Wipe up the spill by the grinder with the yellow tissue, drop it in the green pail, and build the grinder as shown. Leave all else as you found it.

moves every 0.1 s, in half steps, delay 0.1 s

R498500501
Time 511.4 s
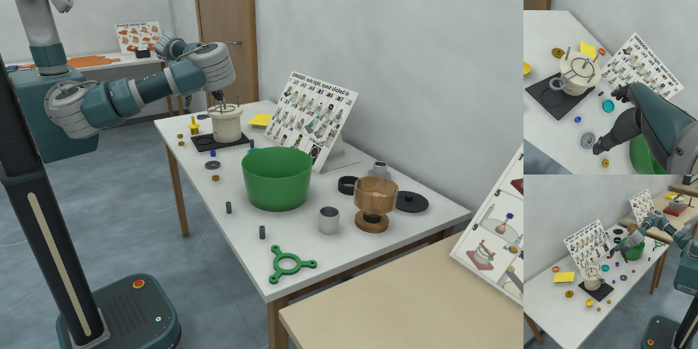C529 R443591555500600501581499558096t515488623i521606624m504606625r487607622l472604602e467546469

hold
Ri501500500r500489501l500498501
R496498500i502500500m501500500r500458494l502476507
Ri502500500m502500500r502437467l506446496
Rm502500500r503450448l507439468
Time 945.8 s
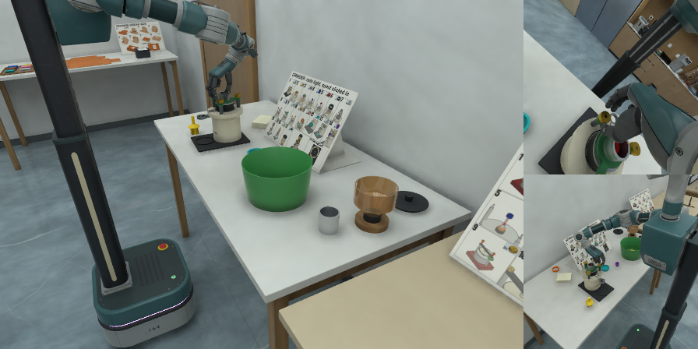C529 R456598587489599493421487440030t515524624i523570625m507570626r490541566l479539560e461529533

R498512501i500490500m500492500
R498504501499502498500t501500500i500502500m499500500
R500502500499518498500t501506497i499499498m499497497r500500499l500500499
R500502500499544498500t502515495i499495498m499493496r500500497l501500497e511502468
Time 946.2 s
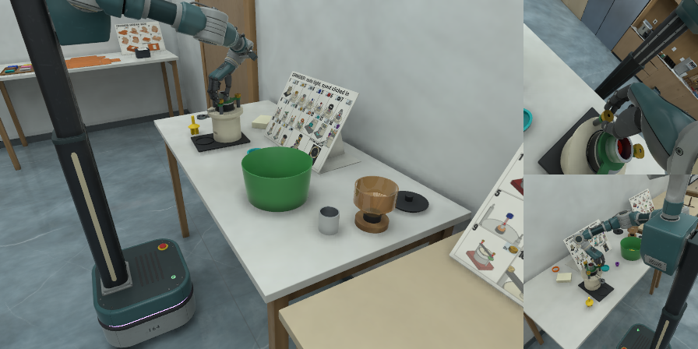C529 R456600587490599492420487441021t515530624i523566625m506565625r490541565l479539559e459530535

R499502498501570497500t502518494i499492498m500491496
R496500497501592497500t502516495i499492498r500500497l501501497
R496500496502606499500t501517494i498489497m500489496r500500497l501500497e519516383
R496500496500610500500l500500498
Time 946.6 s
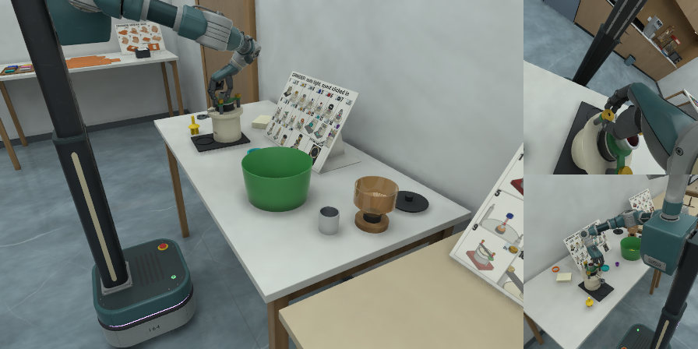C529 R456600586488599500401488499018t515532623i524565625m506565625r490541562l479540556e464532517

R494500496499610498500r500500497l500500498
R495500498499610498500i499491497l500500498e494506373
R495500498502606499500
R495500498502596499500t503518494r500501498l500501498
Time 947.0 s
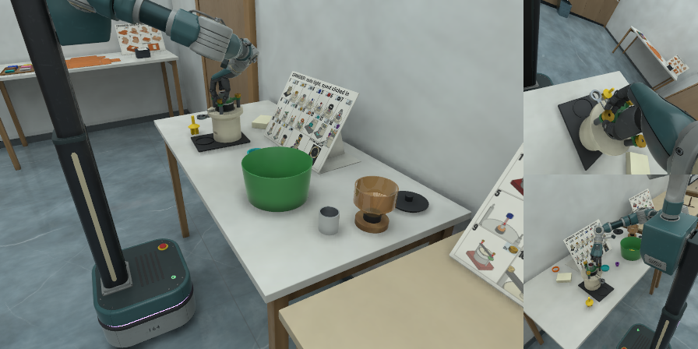C529 R456600586491599506423489562017t514531624i524564625m506564625r490540559l479539553e464534497

R496500500501588497500e492478428
R496500500499578498500
R496500500501568497500m500490497r499501499l500501499e489496461
R494500501502560499500e472536463
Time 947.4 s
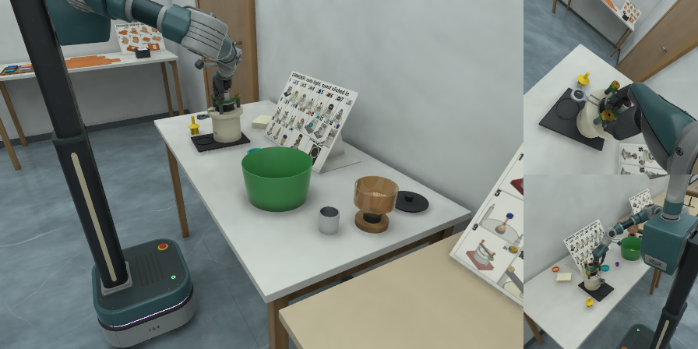C529 R456600586498599511477489597017t515531624i524564624m506564625r490542557l478541552e461530480

R494500501500562500500t501513496i499494499m500493498r500501499l500501499e458564465
R494502501499568498500t502516495i499493498m499492497r500501499
R495502503499572498500t502517494i498492498m499491496
R493502504499578498500t503518494i498491497m499490496
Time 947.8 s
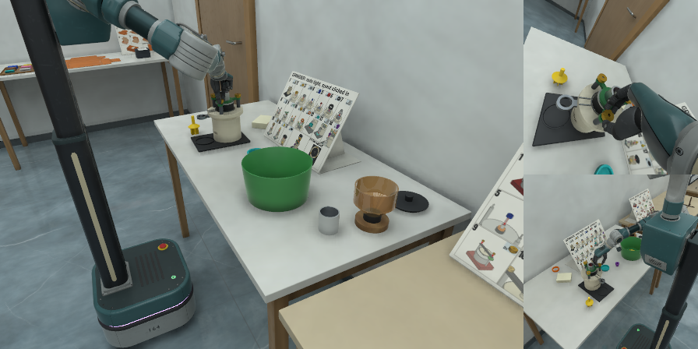C529 R456599586502599512524488596017t514531624i524564625m506564625r490543556l478542551e452544475

R494502505498594496500
R496500504498606496500t503519494
R496500506498610496500i499492498
R496500506498606496500e442578601
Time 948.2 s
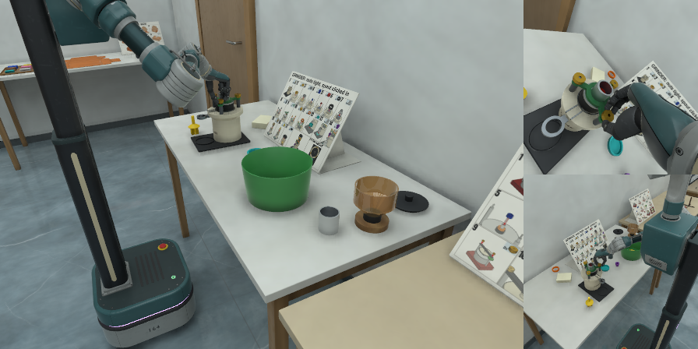C529 R456599586509599508576488564017t515531624i523563624m506563625r490543556l478542551e443559481

R496500504498592496500
R496500504496568497500
R497500504497536499500
R496500502
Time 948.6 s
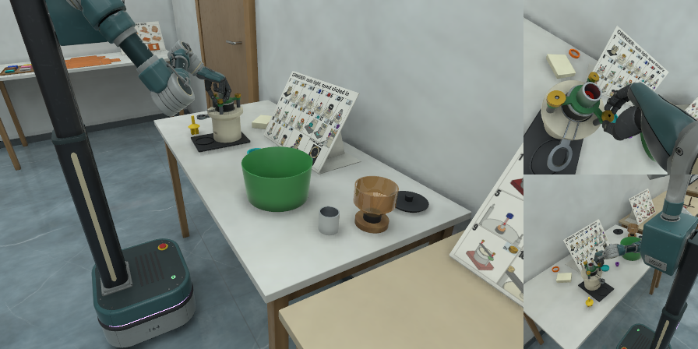C529 R456600586512599502599488512017t514531624i524563625m506563625r490543556l478542551e432571499

hold
R496500502t503518494i499494498m500492497
Rt502513496i499496499m500494498
Rt502511497m500495498
Rt501505499i500498500m500498499
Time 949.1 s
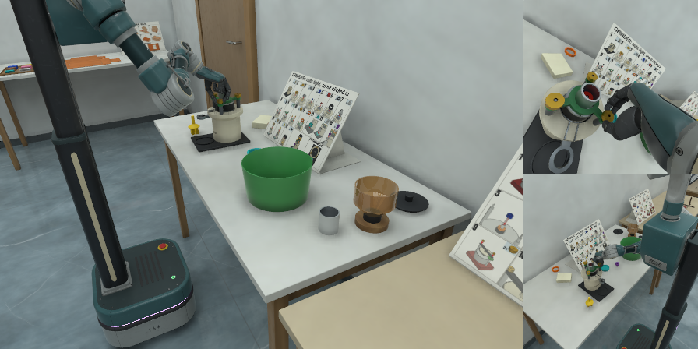C529 R456600586512599501599488510019t514530624i524564625m506564625r490543556l478542551e431572501

R496498502500498500500t500499500i500499500m500500499
R498490501500494500500t500499500i500501500m500501500
R498480501500490500500t500498500i500501500m500501500
R498476501500484500500t500498500i500502500m500502500
R497480499500476500500t500497500i500504500m500504500e524482477
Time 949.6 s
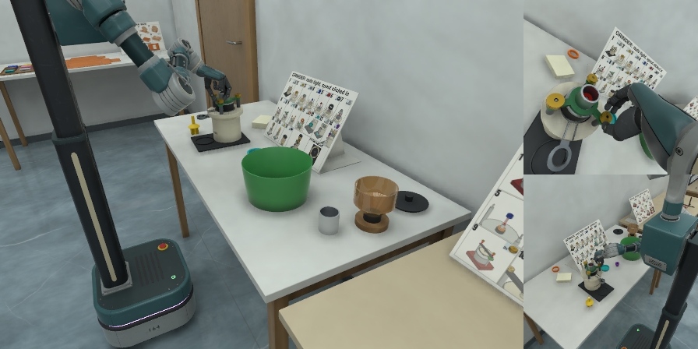C529 R456596586512599502598488517022t514528624i524565625m506566625r490543556l478542551e433571500

R497488499500460500500t501496500r500500503l500499504e529474456
R499496498500444500500i500503500r500499504l500499503e533464436
R499500498501424502500m500501500r500498507l501498506
R499500498499408503500r500499504l500499503
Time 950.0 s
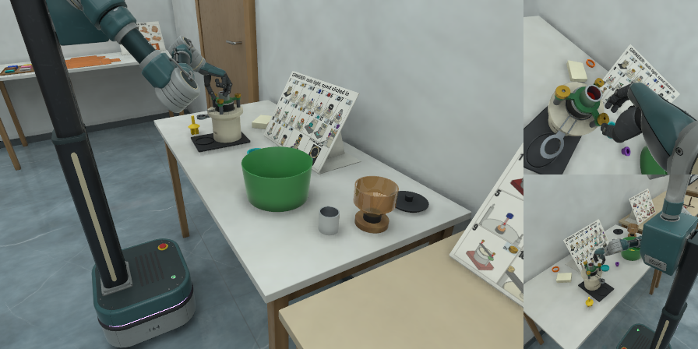C529 R456595586511599506583488554030t515524624i524569625m506569625r490541560l478540555e440564488

R498500496501400502500r500501503l500500503e554416416
R499500498502398504500r500500502l500500502
R501498497502406504500r500500502
R502496499502418504500
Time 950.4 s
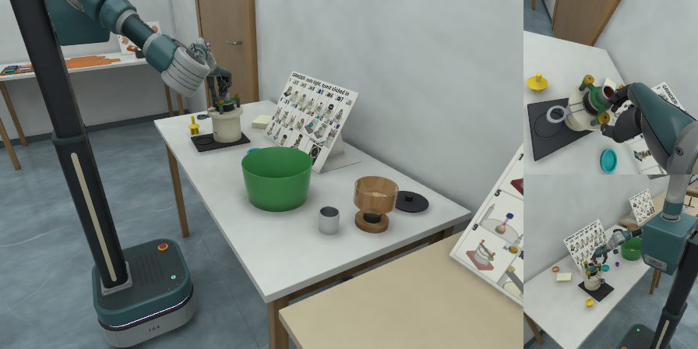C529 R455595586504599510527489596030t515524624i524569625m506569625r490541564l478540558e451546475

R500498500502424504500r500499501l501500501
R503498501502426504500r500499501
R504498503502428504500
R502498504502428504500r500500501
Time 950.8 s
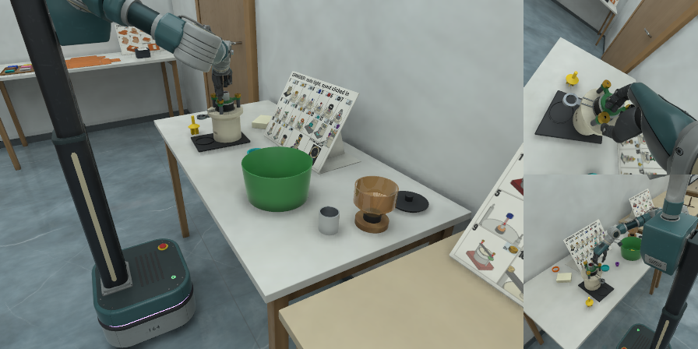C529 R456595586498599511475489596030t515524624i524569625m506569625r490540565l479540559e459534478

R499498503502418504500
R497496504501410502500
R498496505501402502500
R498500505501398502500
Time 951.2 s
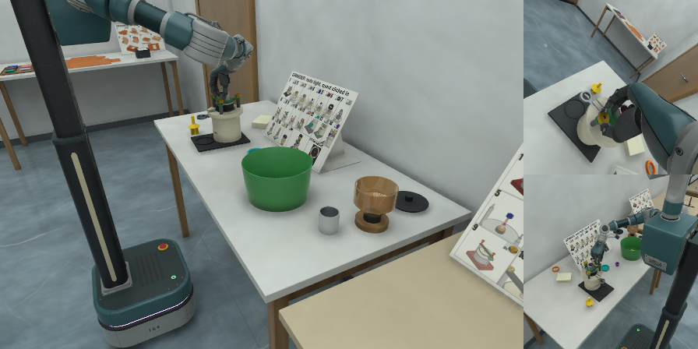C529 R456595586491599507423489563030t515524624i524569625m506569625r490541566l479540559e462535493

R498500505501398502500e511492618
R497500504498398501500
R499498503498398501500
R497500504498400501500
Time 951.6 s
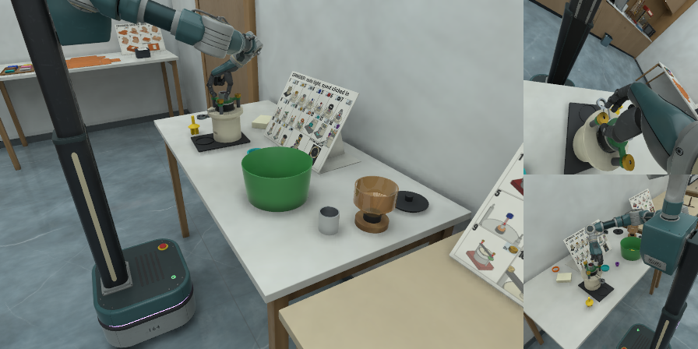C529 R456596587487599500401488494030t515524624i524569625m506569625r490541566l479540559e463533517

R497500504497412499500e484478598
R498500501497426499500
R500512500499446498500
R497526499499464498500t500502500i500498500m501497500
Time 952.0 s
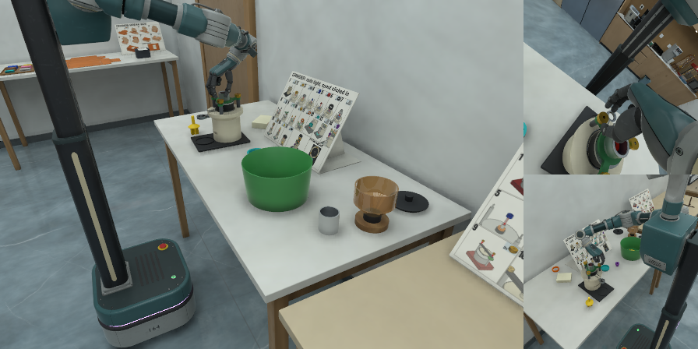C529 R456597587489599494418487444030t515524624i524569625m506569625r490541566l479540559e460531532

R497524499499482498500t500508500i500492500m501492500
R496516502t500506500i500494500m500495500
Rt501505499i500498499m500498499r500500499
R498502501499508498500t501510497i499496498m499496497r500500497l500500498
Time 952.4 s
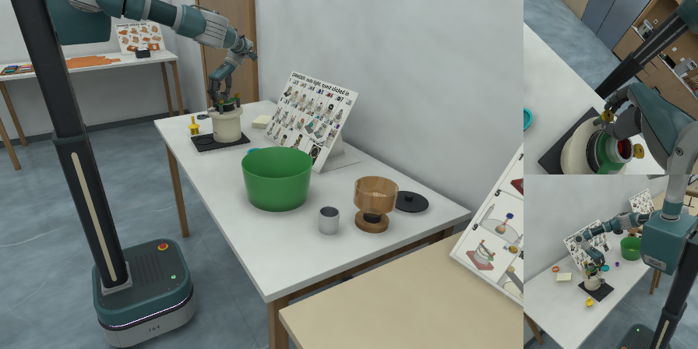C529 R456600587490599493423488438020t515529624i524565625m506565626r490541566l479540559e459532535

R498502501499530498500t502517494i498492497m500492496
R497500499499556498500r500500497l501500497
R496500497500582500500t501513496r500500497e518512426
R496500496500600500500t501510497i499492498m499493498l501501498
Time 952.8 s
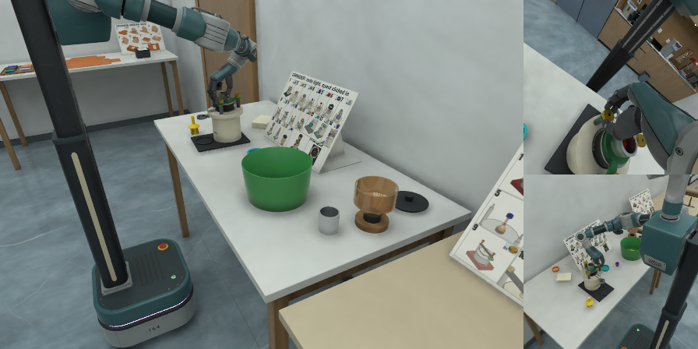C529 R456601587489599496405488470018t515532623i524565625m507565624r490540562l479540556e461534526

R496500496501608497500t501511497r500500497l500500498
R495500498501610497500t501514496m499492498l500500498e503520373
R495500498500610500500t502516495i499492498r500501497l500500498
R495500498500608500500t502518494m500492497l500501498
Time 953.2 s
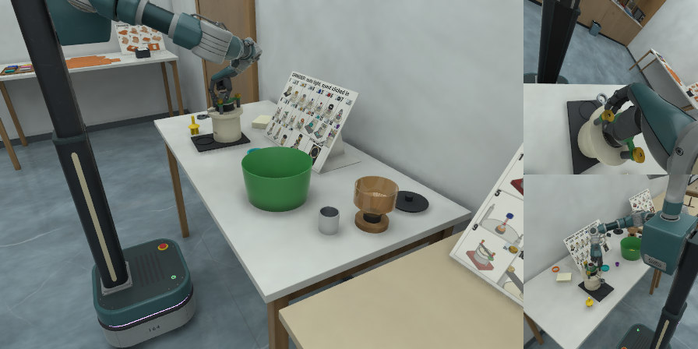C529 R456600586490599505412489547018t515531623i524563625m506564625r490541559l479540554e462537500

R495500498501600497500t502519494i498491498m500491497r500501498l500501498e487496395
R496500500501592497500r499501498
R496502500499586498500
R494502501499580498500e475514446
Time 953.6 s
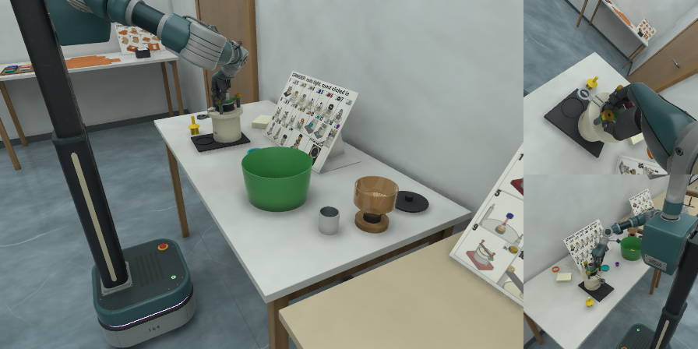C529 R456600586496599510462489592017t514531623i523564625m506564625r490542557l478541552e459536481

R494502501501574497500t502516495i499491497m500492497r500501499l500501499e459546456
R494502501501574497500t502519494i499491497m500491497e450562467
R495502503499576498500r500501499
R496502504497580499500
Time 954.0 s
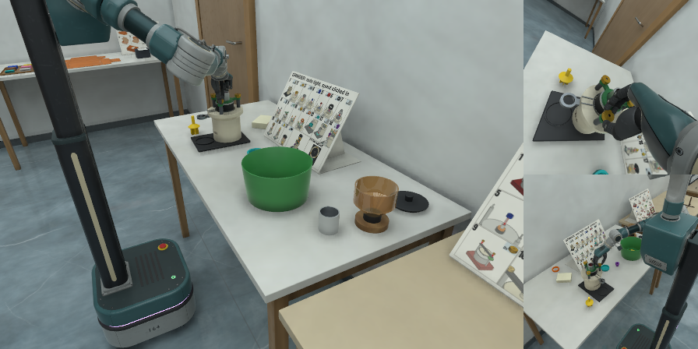C529 R455599586502599512514488598017t513531624i524563625m506564625r490543556l478542551e450546474

R496502504499588498500
R496502504498602496500
R496502504498610496500
R496500506498612496500
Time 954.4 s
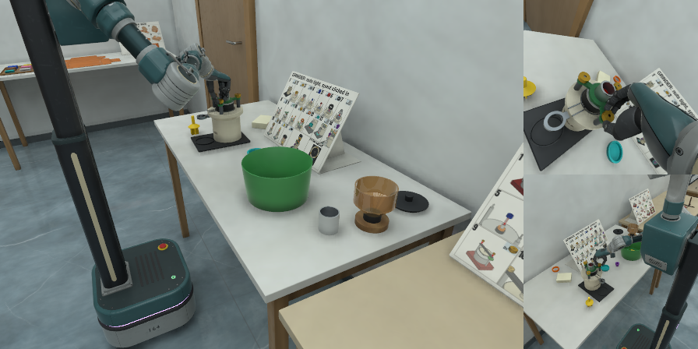C529 R456599586508599509567488573017t513531624i524563625m506564625r490543556l478542551e440560479

R496500506498600496500
R496500504496584497500t505520493e452544596
R497500504497556499500
R496500502
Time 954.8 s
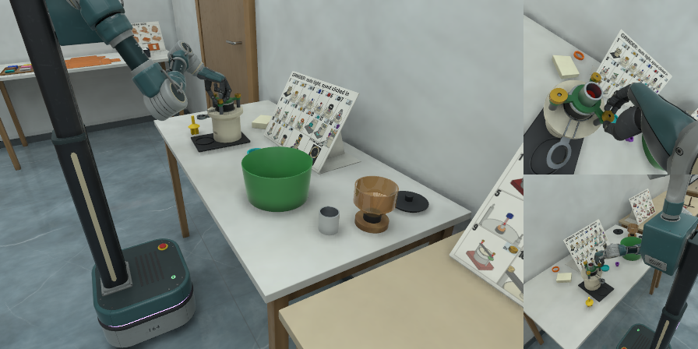C529 R456600586512599502598488513017t513531624i524562625m506564625r490543556l478542551e426575501

R496500502497506499500
R496500502
Rt504517495i498492498
Rt502508498i499497499m500496498
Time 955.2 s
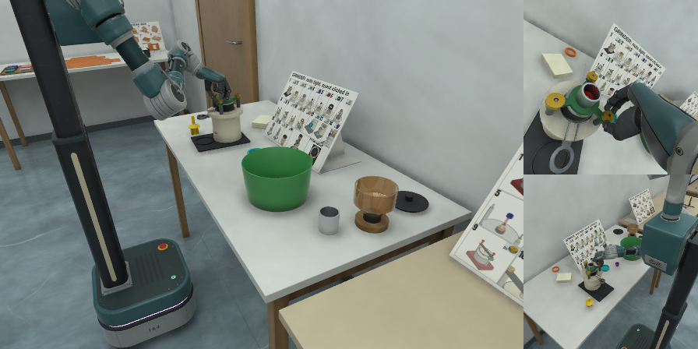C529 R456600586512599501599488510017t514531624i524563625m506564625r490543556l478542551e425576502

R496498502500498500500t500499500i501500500m500501500
R496492502500494500500i500501500
R496482502500490500500t500499500i500502500m500501500
R498476501500484500500t500498500i500502500m500502500
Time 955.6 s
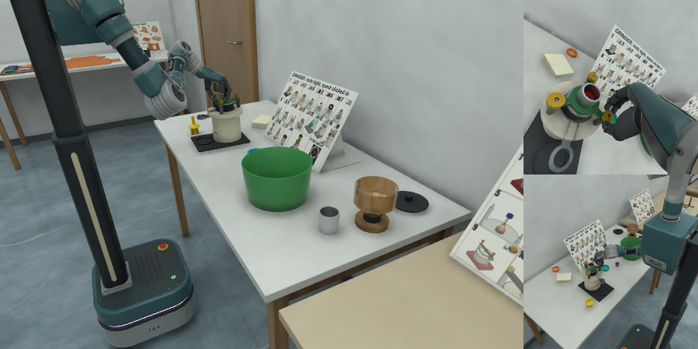C529 R456598587512599502598488514021t513529624i524564625m506566626r490543556l478542551e426575501

R497478499500476500500t500496500i500504500m500504500
R498488496498462501500t501496500r500499502l500499501
R499494498499446503500t501497500i500503500r500498506l501498505
R501498497501428502500r500499505l500498504e549452419
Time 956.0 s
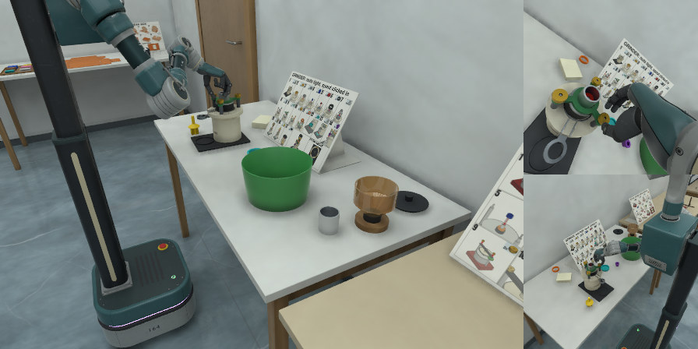C529 R456595586511599504591488540029t514525624i524568625m506570626r490541558l478541552e431572493

R501500497501410502500r500499503l501498506
R498500496501400502500r500500502
R496500497502398504500r500500502l501500504
R499500498502404504500r500500502l500500502
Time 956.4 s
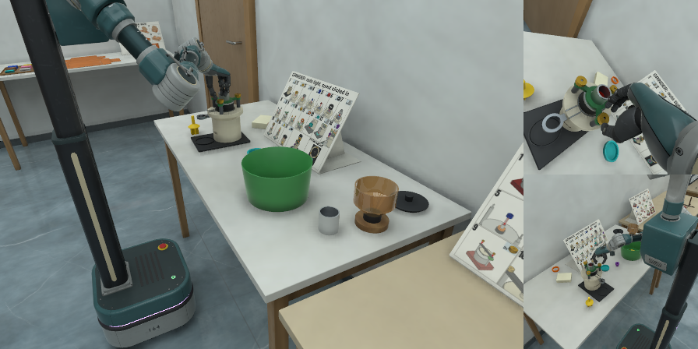C529 R455595586506599510544489589030t514525624i524569625m506570626r490541562l479539558e443556477

R502498499502412504500t501499500r500500502
R503498501502418504500r500500502
R503498501502420504500r500500502
R503498501502422504500
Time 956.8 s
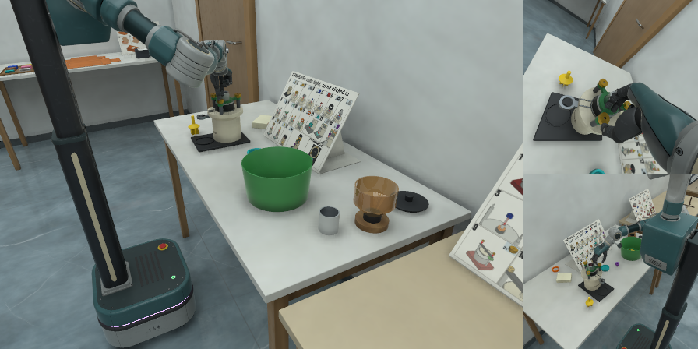C529 R456595586499599511485489598030t515524624i524569625m506570626r490541565l478539559e454542476

R501498502502416504500r500499501
R499498503502408504500
R498498505502402504500
R498498505501398502500
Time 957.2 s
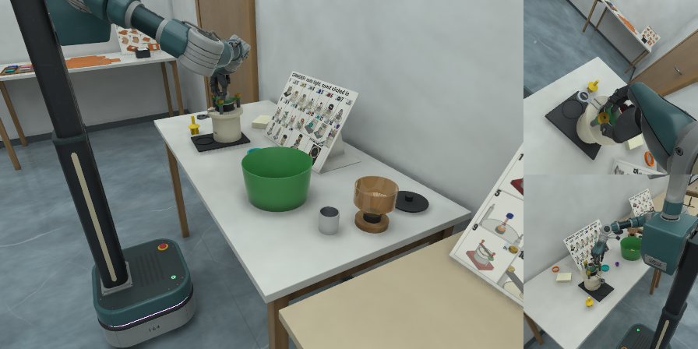C529 R456595586492599509429488570031t515524624i524569625m506570626r490540566l478539559e459540490

R497500504499398503500
R497500504498398501500e513480623
R497500504498396501500
R499498503498396501500
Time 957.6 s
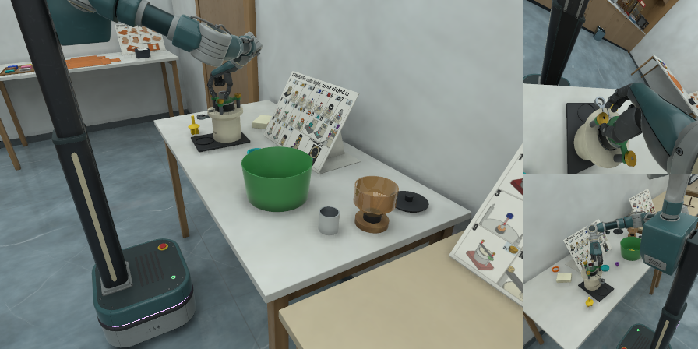C529 R456596587488599503402488513031t515524624i524569625m506570626r490540566l478539559e462539507

R497498504498406501500e493466606
R496498502497420499500e497454587
R498506501497438499500e494460568
R500520500497456499500
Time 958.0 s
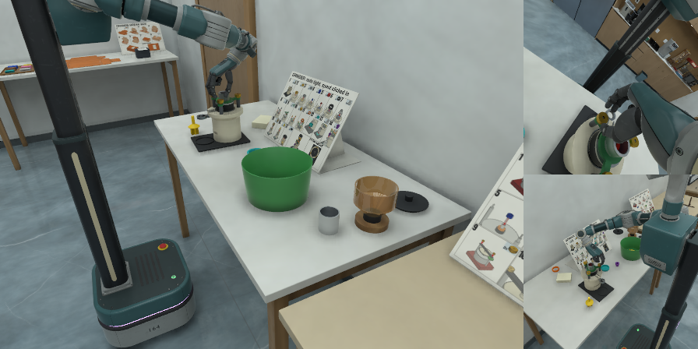C529 R456596587489599494416488448031t515524624i524569625m506570626r490540566l478539559e461530531

R500526500499472498500t500504500i500495500m500494499
R497520499t500510500i500490500m500489499
R497510499t500510501i500490500m500495500
R497504499499504498500t500499500i499500499m500500499
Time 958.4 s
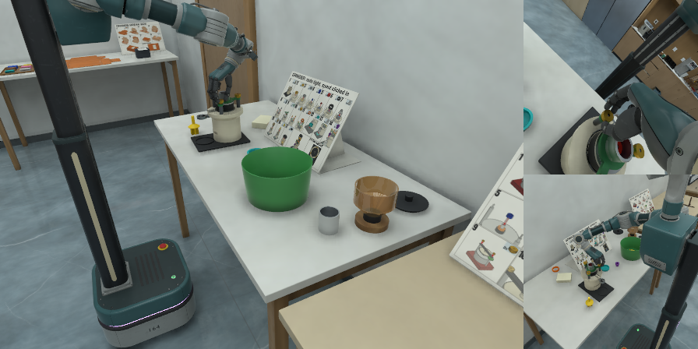C529 R456600587490599492423488437019t515530625i525564626m506564626r490540566l478539559e459530535

R498504501499518498500t501504498i499499498m500497498r500501499l501500499
R500504500500544500500t501512495i498495497m500493497r500500497l501500497e511504472
R499500498500570500500t502517494i498491498m500491497
R496500497499592498500r500500497l501500497
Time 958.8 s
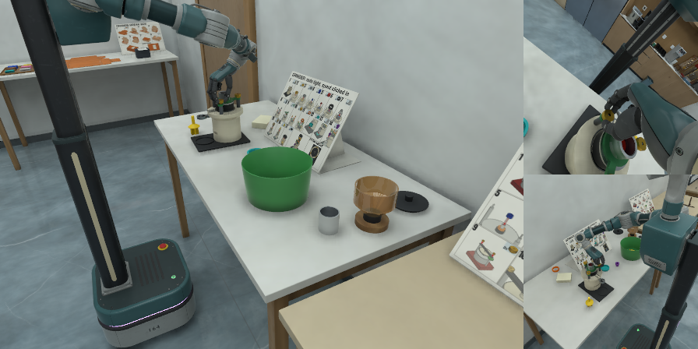C529 R456601587489599495408488462018t515532623i524565625m506565625r490540563l479539557e461531529

R496500497499606498500t502515495i498489497m500489496r500500497l501501497e516518386
R496498497501610497500t501516495
R495500498501610497500i499490497r500500497l500500498
R495500498502612499500m500491497l500500498e495504370
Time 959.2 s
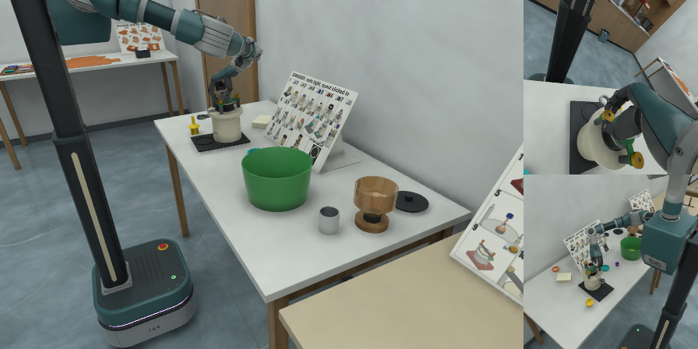C529 R456600586490599503408489537017t515531623i524563625m506563624r490540560l479540554e463535504

R495498498502606499500r500501497l500500498
R495500498499596498500
R496500500499588498500
R497500499501580497500r499501499l500501499
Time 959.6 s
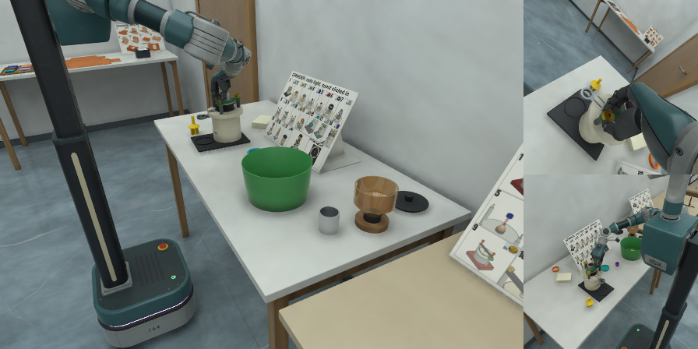C529 R456600586495599509454489588017t515531623i524563625m506564625r490541558l479540552e462533484

R496500500502570499500e484504454
R494500501502564499500e467542461
R494500501499566498500t502517494r500501499l500501499e454568467
R496502502499572498500
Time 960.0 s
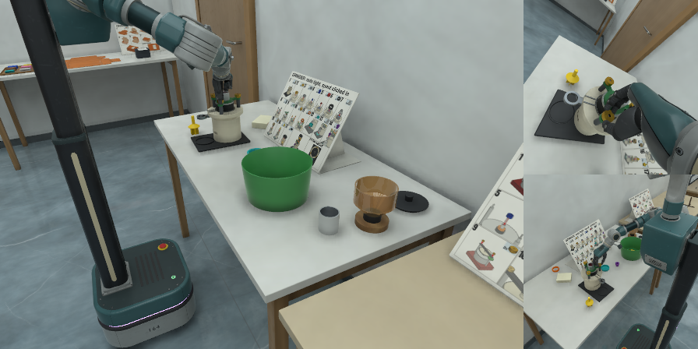C529 R455600586500599512501488599017t514531623i524563625m507564625r490542557l478541551e456539476

R495502503499576498500
R495502503498586496500
R496500504498600496500
R496500504498608496500
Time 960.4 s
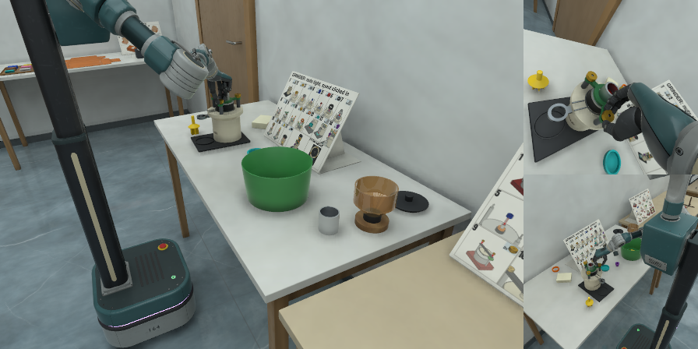C529 R456600586507599510558488580017t514530623i524562625m506564625r490542556l478542551e444557478

R496500504498610496500t504518494i498493498r500501500
R496500504498602496500e442568601
R496500504498586496500
R496500504497558499500
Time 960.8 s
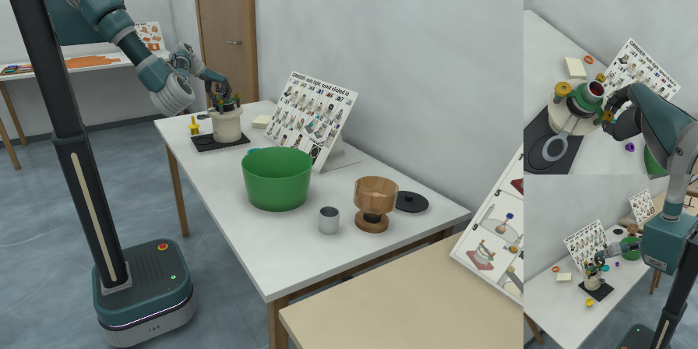C529 R456600586512599504597487522018t515530623i523563625m506563625r490543556l478542551e431572497

R496498504497526499500
hold
R496500502498500501500
hold
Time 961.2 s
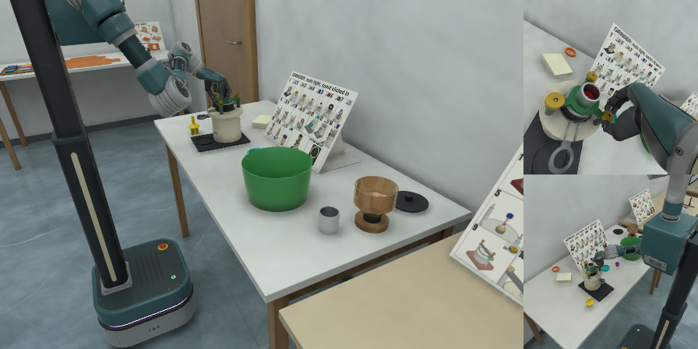C529 R456600586512599502599488510018t515530623i523563625m506563625r490543556l478542551e429573501

Rt502517495
R496498502t501508498i500496499m500496498
Rt500499500i500501500m500500501
R496492502500496500500m500501500
R496482502500490500500t500499500i500502500m500502500
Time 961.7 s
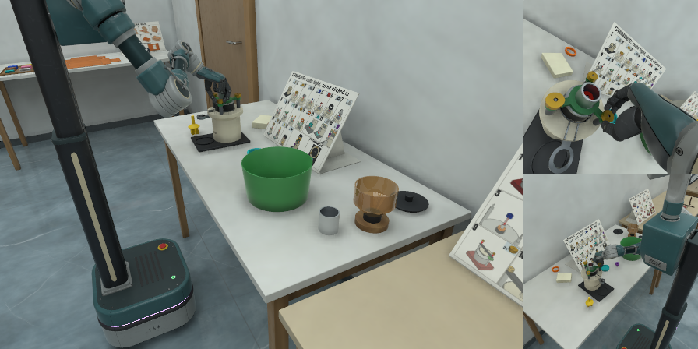C529 R456599586512599501599488511021t515529624i524564625m506565626r490543556l478542551e429573501

R496476502500484500500t500498500i500502500m500502499
R498476501500478500500t500497500i500503500m500503500
R499484498500464500500t500496500i500504500m500504500r500498504l500499501e529476460
R499494498500448500500r500499504l500498505
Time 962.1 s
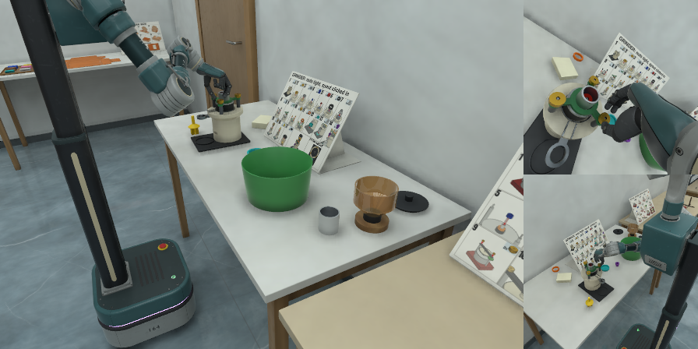C529 R456595587512599503595488529027t515526624i524567625m506568625r490542557l478541551e433570497

R498500496501428502500t500498501r500497504l500499504
R498500496501410502500r500499505l501499506
R500500496501400502500i500501500r500499505e557418413
R499500498502398504500r500501503l501499504
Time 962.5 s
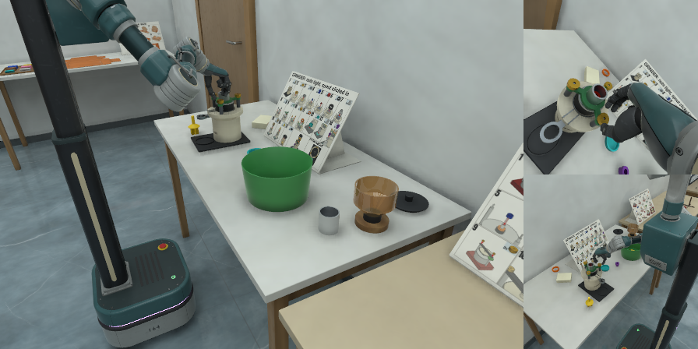C529 R455595586508599508561488578030t515524625i524569625m506570625r490540564l479539557e443558480

R502500499502404504500r500500502l500500502
R502498499502414504500
R502498499502420504500r500500501
R501498502502424504500
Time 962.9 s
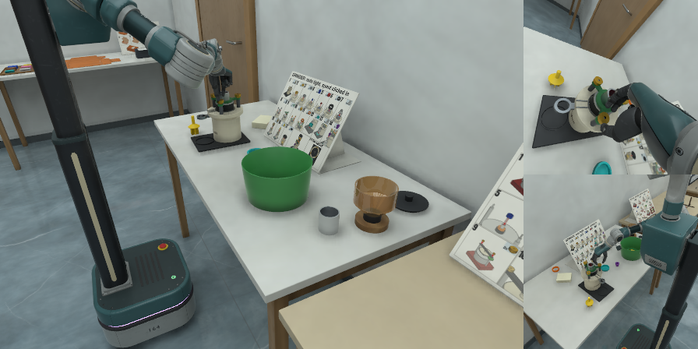C529 R455595586501599511502489599031t515524625i524570625m506570625r490540566l479539559e454541475

R503498501502426504500
R501498502501424502500
R499498503501416502500
R497498504502410504500
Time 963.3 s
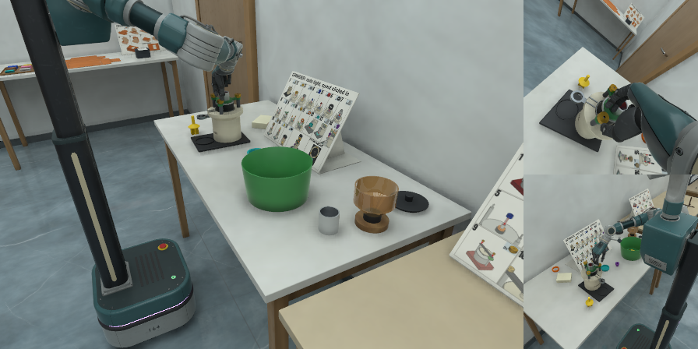C529 R456595586496599510456489589031t515524625i524570625m506570625r490540566l478539560e459536480

R498498505502404504500
R498498505501400502500
R498498505499396503500e512488622
R499500503498396501500
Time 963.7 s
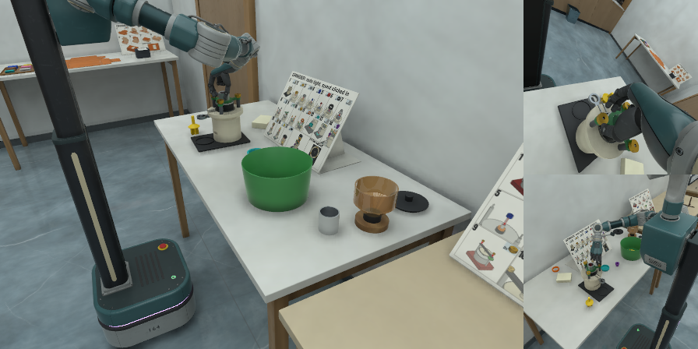C529 R456595586488599504406488531031t515524625i524570625m506570625r490540566l479539560e463536504

R499500503498398501500
R497500504498400501500e489478615
R499498503497412499500
R498500501497428499500e488474578
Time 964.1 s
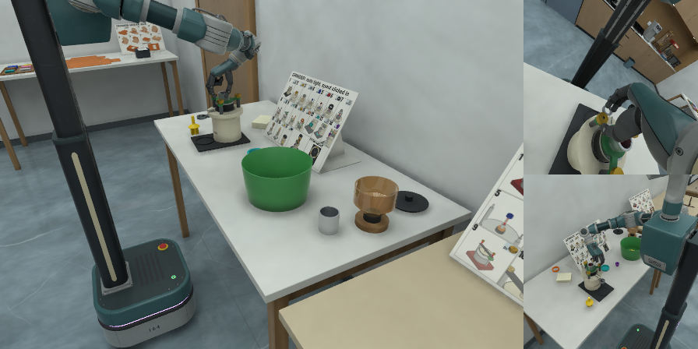C529 R456596587488599496408487462031t515524625i524570625m506570625r490540566l478539560e461532527

R497514499497446499500e488476556
R498526501499464498500t500504500i500498500m500497500e487492545
R498526501499482498500t500509500i500493500m500492500e489504526
R497516499i500489500m500489500
